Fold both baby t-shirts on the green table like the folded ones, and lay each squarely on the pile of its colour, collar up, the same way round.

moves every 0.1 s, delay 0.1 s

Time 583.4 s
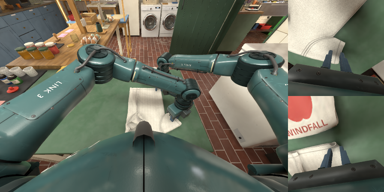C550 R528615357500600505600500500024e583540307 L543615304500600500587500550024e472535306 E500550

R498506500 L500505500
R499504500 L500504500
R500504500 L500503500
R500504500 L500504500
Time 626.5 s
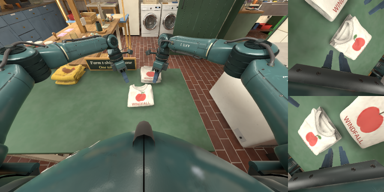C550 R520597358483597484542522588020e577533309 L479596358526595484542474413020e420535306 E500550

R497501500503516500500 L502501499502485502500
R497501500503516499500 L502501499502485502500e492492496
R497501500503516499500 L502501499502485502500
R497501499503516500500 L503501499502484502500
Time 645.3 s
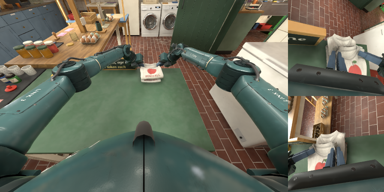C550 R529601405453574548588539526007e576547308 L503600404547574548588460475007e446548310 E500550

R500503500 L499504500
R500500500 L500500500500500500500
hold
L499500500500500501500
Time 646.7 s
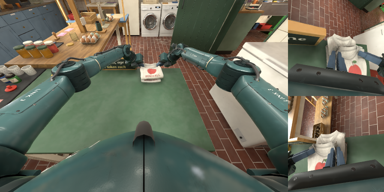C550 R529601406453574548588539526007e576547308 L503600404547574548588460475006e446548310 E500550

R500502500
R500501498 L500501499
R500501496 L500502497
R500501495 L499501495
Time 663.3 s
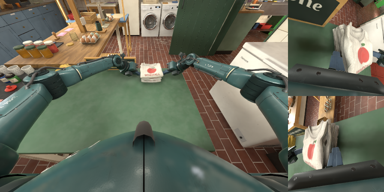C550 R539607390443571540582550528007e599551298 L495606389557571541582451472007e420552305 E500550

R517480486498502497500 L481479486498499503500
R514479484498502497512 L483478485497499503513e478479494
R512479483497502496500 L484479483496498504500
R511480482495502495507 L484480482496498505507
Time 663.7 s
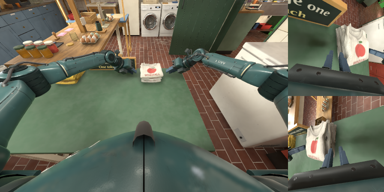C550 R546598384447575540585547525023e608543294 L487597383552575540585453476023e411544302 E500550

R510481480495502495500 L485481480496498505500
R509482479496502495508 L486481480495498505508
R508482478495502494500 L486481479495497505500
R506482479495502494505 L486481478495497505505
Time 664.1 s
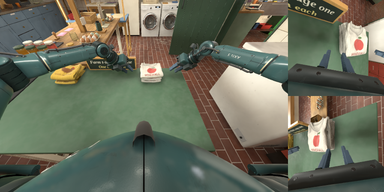C550 R551590376454581536589542519038e613535290 L480589374545581537589459481038e404536299 E500550

R505482477495502495500 L486482477495498505500
R504483476496502495500 L488484477496499505500
R503483476496502494500 L488484476496498506500e490482491
R502484476496502494507e505484493 L488485475495498506507
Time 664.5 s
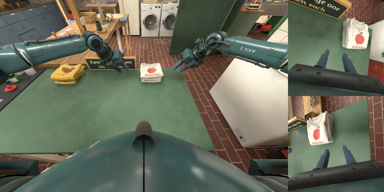C550 R553582366462587533593535513043e617529286 L474581365537587533593465487043e398529294 E500550

R502488480496501496500 L491488479496499505500
R501491485497501497500 L494493485497499503500
R500497492 L497498492
R500499497 L499499498
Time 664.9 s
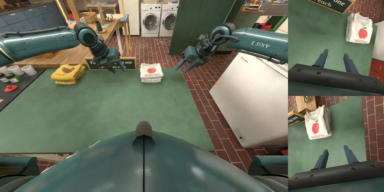C550 R553577358468590529595530510050e618526283 L471577357531590530595470491050e396526292 E500550

hold
R500500500
hold
hold
hold
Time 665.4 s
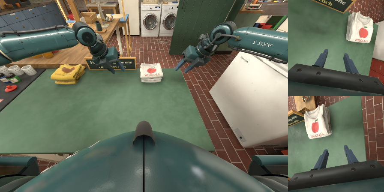C550 R553577358468590529595530510050e619526283 L471577357531590529595470491050e396526292 E500550

B500503500
B500506500
B500509500
B500512500
B500515500
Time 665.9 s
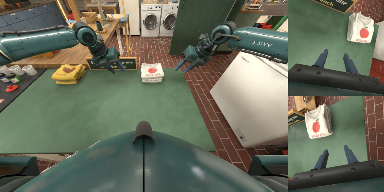C550 R553577358468590529595530510050e618526283 L471577357531590529595470491050e395526292 E500550

B500517500
B500520500
B499522500
B499525500
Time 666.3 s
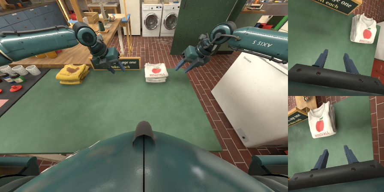C550 R553577358468590529595530510050e617526283 L471577357531590529595470491050e394526292 E500550

B500527500
B500529500
B500531501
B500534501
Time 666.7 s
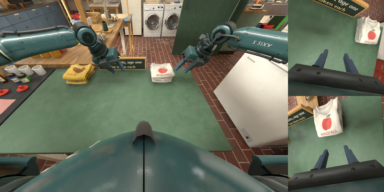C550 R553577358468590529595530510050e617526283 L471577356531590529595470491050e394526292 E500550

B500535500
B499537500
B499538500
B499539500
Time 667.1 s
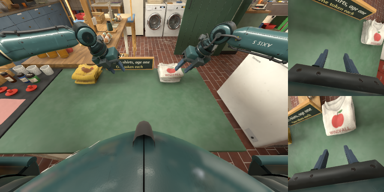C550 R553577358468590529595530510050e616526283 L471577357531590529595470491050e393526292 E500550

B500539500
B500540500
B500540500
B499540501
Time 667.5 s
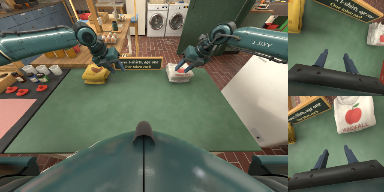C550 R553577358468590529595530510050e616526283 L471577357531590529595470491050e393526292 E500550

B499540501
B500540500
B500540500
B500539500
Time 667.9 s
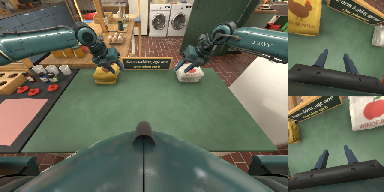C550 R553577358468590529595530510050e616526283 L471577357531590529595470491050e394526292 E500550

B499538500
B499536500
B500534500
B500533500
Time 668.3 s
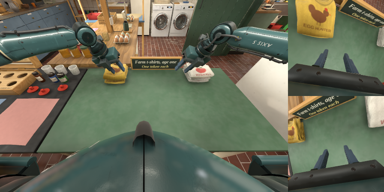C550 R553577358468590529595530510050e617526283 L471577357531590529595470491050e394526292 E500550

B500532500
B500530501
B500527501
B499525500
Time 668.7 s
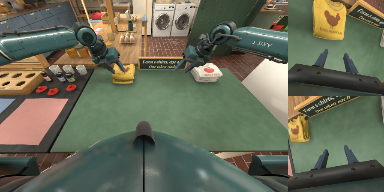C550 R553577358468590529595530510050e617526283 L471577357531590529595470491050e394526292 E500550

B499522500
B500520500
B500517500
B500515500
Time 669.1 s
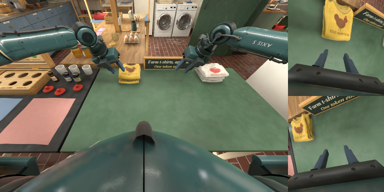C550 R553577358468590529595530510050e618526283 L471577357531590529595470491050e395526292 E500550

B500512500
B500509500
B500506500
hold
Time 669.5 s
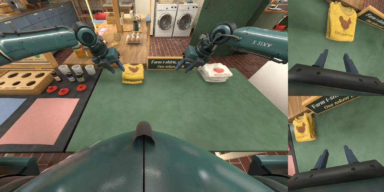C550 R553577358468590529595530510050e618526283 L471577357531590529595470491050e396526292 E500550

hold
hold
R494501500 L500502501
R486502501499500500492 L500504501499500500492
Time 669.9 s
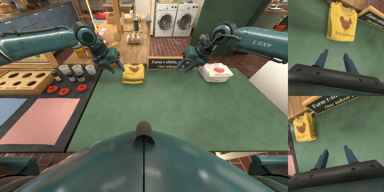C550 R553577358468590529595530510050e618526284 L471577357531590529595470491050e396526292 E500550

R477503501498500500500 L500506502498500500500
R473504502497500500486 L501508503497500500486
R470505502497500500500 L501509503497500500500
R470506502498500500494 L501509504498500500494
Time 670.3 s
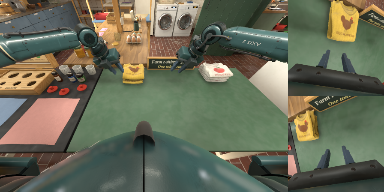C550 R543579359468591526595530509036e612525290 L471580357531591526595470492036e397527293 E500550

R470506502498500500500 L501509504498500500500
R471507502497501499493 L501509503497501500493
R471508503497501499500 L501510503497501500500
R471509503497500500494 L501510504497500500494
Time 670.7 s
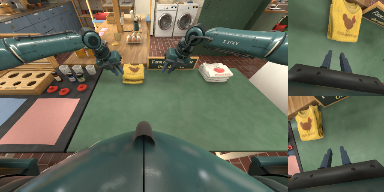C550 R530581359469592523595530507023e602525297 L471584359531592523595470492023e399529295 E500550

R471510504497500500500 L501511504497500500500
R472510504497500500496 L501512505497500500496
R472512504497500500500e475502512 L501513505497500500500
R472514505497500500496 L501513504496500500496
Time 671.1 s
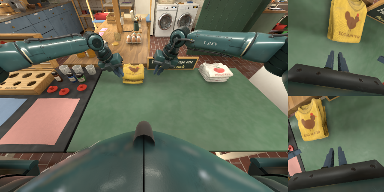C550 R518586361469593518595530506013e591527303 L472589361531593518595469493013e402532297 E500550

R474515506497500500500 L502512504496500500500
R475516505497500500500 L502512505497500500500
R477517505496500501500 L502514505497500500500
R478520506496500501492 L501516505496500500493
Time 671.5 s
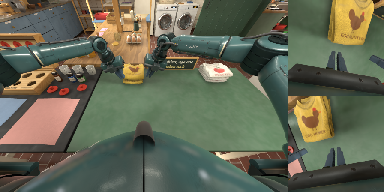C550 R507593363470594514595530504008e580531308 L473595363531594513595469495007e406535300 E500550

R482524506497500500500 L501519505
R486525505 L501520504e507507504
R492522504 L500517503
R496517503 L501513501500500500500
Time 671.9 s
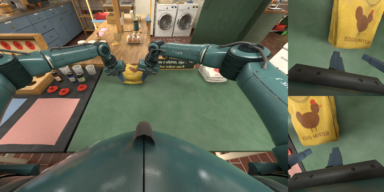C550 R500603365469595510595531503000e571538310 L473603365531594510595469496000e409539301 E500550

R499509501 L500508500
hold
R500500500
hold
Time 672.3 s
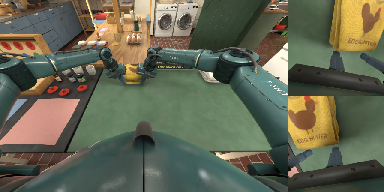C550 R499606366469595510595531503000e570539310 L473606365531594510595469496000e409540302 E500550

R500500500
hold
R500499502 L500500502
R500500505 L500500504
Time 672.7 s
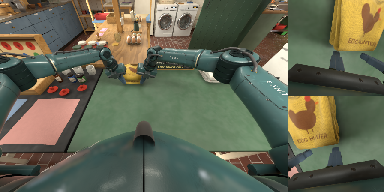C550 R499606366469595510595531503000e570539310 L473606365531594510595469496000e409540302 E500550

R500500506 L501500505
R500500506 L501500504
R500500506 L500500504
R500500505 L500500503
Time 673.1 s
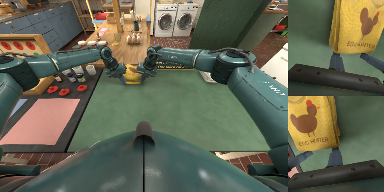C550 R499606369469595510595531503000e568540310 L473606367531594510595469496000e411540303 E500550

R500500504 L500500503
R500500503 L500500503
R499500503 L500500504
R500500503 L500500504
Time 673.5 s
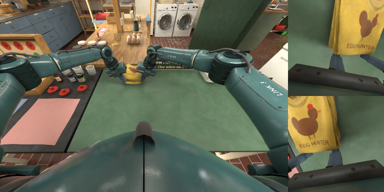C550 R499606370469595510595531503000e566540310 L473606369531594510595469496000e412541303 E500550

R500500503 L500500503
R500500503 L500500503
R500500503 L500500503
R500500503 L500500504
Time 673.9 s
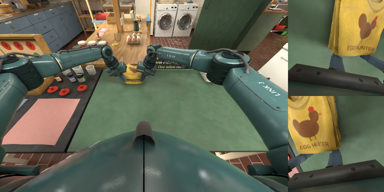C550 R499606371469595510595531503000e565541310 L473606370531594510595469496000e413541304 E500550

R500500503 L500500504
R500500504 L500500503
R500500504 L500500503
R500500504 L500500504
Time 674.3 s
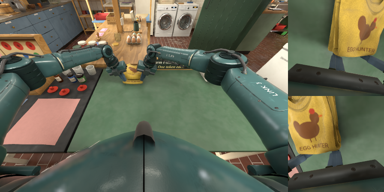C550 R499606373469595510595531503000e564541310 L473606371531594510595469496000e415541304 E500550

R500500504 L500500504
R500501503 L500500504
R500500499 L500500500
hold
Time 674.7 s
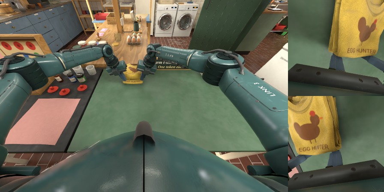C550 R499606373469595510595531503000e563541310 L473606372531595510595469496000e415541304 E500550

hold
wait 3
L500499500
R500498500 L500498500
R500497500 L500496500
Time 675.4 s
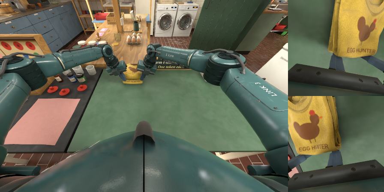C550 R499606373469595510595531503000e563541310 L473605372531594510595469496000e415541304 E500550

R500496501 L500496500
R500496500 L500496500
R500496500 L500496500
R500496500 L500496501
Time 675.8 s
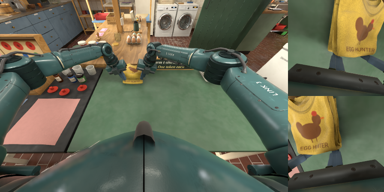C550 R499604373469595510595531503000e563540310 L473604372531594510595469496000e415541304 E500550

R500498501
R500499502 L500500502
R500500502 L500500502
R500500502 L500500502
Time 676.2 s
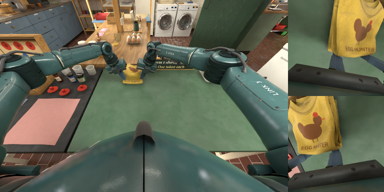C550 R499604374469595510595531503000e563540310 L473603373531594510595469496000e415540304 E500550

R500500503 L500500503
L500500503
R500500502 L500500502
R500500502 L500500502
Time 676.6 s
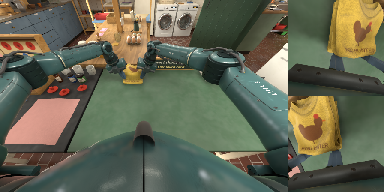C550 R499604375469595510595531503000e562540310 L473603374531594510595469496000e416541305 E500550

hold
hold
hold
R500501498 L500500498
R500501496 L500501496
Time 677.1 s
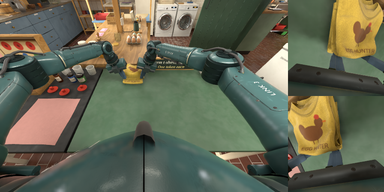C550 R499604375469595510595531503000e562540310 L473603374531594510595469496000e416541305 E500550

R500501495 L500501495
R501501495 L500501494
R500502495 L500502494
R500503495 L500504495
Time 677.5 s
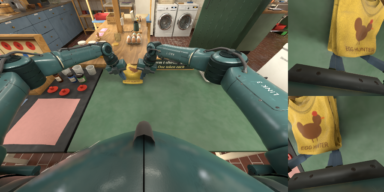C550 R499604373469595510595531503000e564540310 L473604371531594510595469496000e414541304 E500550

R500504495 L500505495
R500505494 L500505494
R500504493 L500503494
R500502492 L500502494
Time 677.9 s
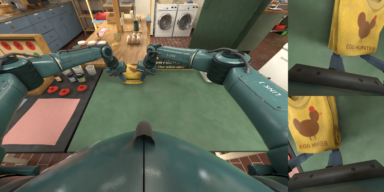C550 R499606370469595510595531503000e566540310 L473605369531594510595469496000e412541303 E500550

R501501493 L500501493
R500500493 L500501493
R500498491 L500498492
R500496491 L500496492
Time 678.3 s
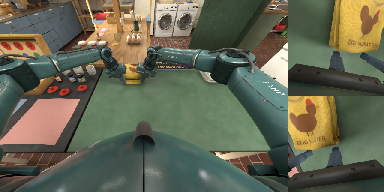C550 R499606367469595510595531503000e570539310 L473606366531594510595469496000e410541302 E500550

L500496494
R500499498
L500500500
hold
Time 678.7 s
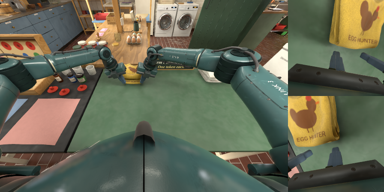C550 R499605366469595510595531503000e571539310 L473605364531594510595469496000e409541301 E500550

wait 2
R499494500501500500500 L500494500
R499487501502500500500 L500487501502500500500
R500478502504500500500 L500478503504500501500e496486498
R501474504506500500500 L500474505505500501500e496483499
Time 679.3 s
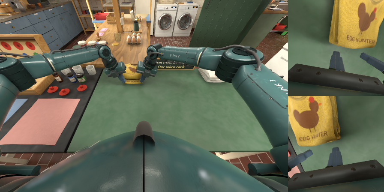C550 R499602366469594512595531504000e572536310 L473601365531594512595469495000e408538301 E500550

R500475509509500501500 L500475509508500500500
R499481514511499501500 L500481514510500500500
R499484522512500501500 L500484521510500500500
R499487527512500501500 L501487527510500500500
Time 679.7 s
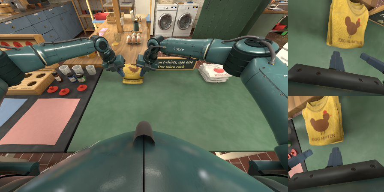C550 R499592371468592525595531508000e574531309 L473591369531592523595470492000e407533300 E500550

R498492530512500501500 L501492530510499500500
R498495531512500501500 L500496532511499500500
R498499531512500500500 L501499531510500500500
R499501532511500500500 L500501531509500500500
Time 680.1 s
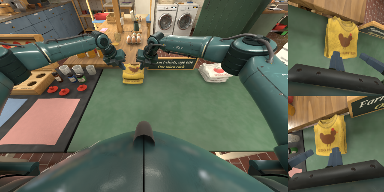C550 R498589383467585540594530514000e570532310 L474588382531588537595472488000e411535303 E500550

R499502532511499501500 L501503531509500500500e515504507
R499503531511499501500 L500504531510500500500
R499506528510500501500 L500505529509500501500
R499507525509500501500 L499508525508500501500
